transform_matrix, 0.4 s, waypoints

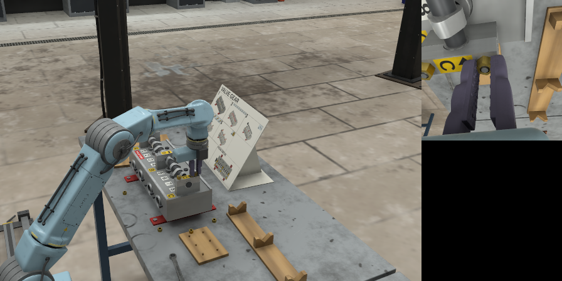R 613 195 182, -1 0 -100, 100 8 -1, 12. Base. Camera 83 -1005 922, 39 81 -43, 90 -43 1
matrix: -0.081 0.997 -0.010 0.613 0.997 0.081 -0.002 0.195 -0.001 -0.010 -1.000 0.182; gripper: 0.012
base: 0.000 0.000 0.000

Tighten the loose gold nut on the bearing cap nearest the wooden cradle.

matrix: 0.641 0.767 -0.012 0.612 0.767 -0.641 -0.007 0.189 -0.013 -0.005 -1.000 0.182; gripper: 0.000
